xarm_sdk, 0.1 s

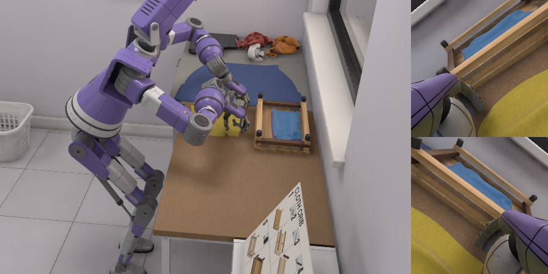R 477 1 29, 0 1 -100, 100 2 0, 49, tips 15 15 124, 24 79 125, 7 79 125, -10 40 66. L 473 201 22, -1 0 -100, -100 -1 1, 47, tips 15 -16 124, 24 -78 125, 6 -78 125, -10 -40 66. Base. Camera 502 -1955 1209, -7 84 -53, 99 10 3
right.set_servo_cartesian([476.7, 1.2, 28.8, -179.9, -0.4, 91.1])
right.set_gripper_position(434)
right.move_thumb(15.1, 14.8, 124.1)
right.move_index(23.8, 78.7, 125.2)
right.move_middle(6.8, 78.8, 125.4)
right.move_ring(-9.8, 40.2, 66.0)
left.set_servo_cartesian([473.4, 201.1, 22.3, 179.6, -0.1, -89.1])
left.set_gripper_position(416)
left.move_thumb(15.1, -16.0, 124.1)
left.move_index(23.5, -78.0, 125.1)
left.move_middle(6.4, -77.8, 125.0)
left.move_ring(-10.1, -40.4, 66.3)
base.move(0.0, 0.0, 0.0)

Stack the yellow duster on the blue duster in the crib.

right.set_servo_cartesian([472.7, 1.3, 24.0, -179.8, -0.3, 91.1])
right.set_gripper_position(435)
right.move_thumb(15.0, 14.9, 124.1)
right.move_index(23.7, 79.2, 125.2)
right.move_middle(6.8, 78.8, 125.3)
right.move_ring(-9.9, 40.4, 65.3)
left.set_servo_cartesian([473.5, 201.1, 18.3, 179.5, -0.1, -89.1])
left.set_gripper_position(414)
left.move_thumb(15.0, -16.2, 124.0)
left.move_index(23.5, -78.1, 125.1)
left.move_middle(6.5, -77.6, 124.8)
left.move_ring(-10.1, -39.9, 65.5)
base.move(-0.1, -0.2, 0.0)
